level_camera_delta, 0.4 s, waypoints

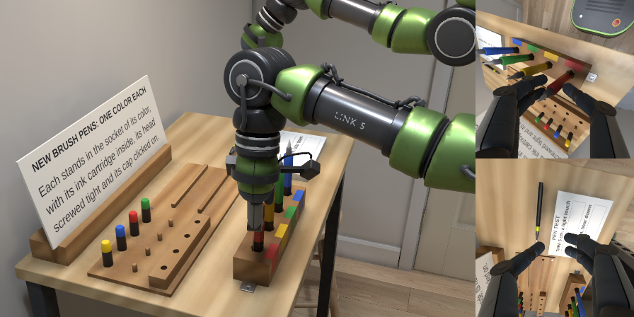R 55 446 1157, 0 100 -1, 100 0 -8, 30, tips 0 -24 145, 12 23 147, -12 23 146. L 38 467 712, 7 87 48, -14 49 -86, 24, tips 0 21 146, 12 -20 147, -12 -20 147. Base. Camera 585, 0 47 88, 100 -1 0

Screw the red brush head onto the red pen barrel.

R500500500500500500501t500500500i500501500m500500500 L503500501501387499500t500500500i500500500m500499500 B500500500
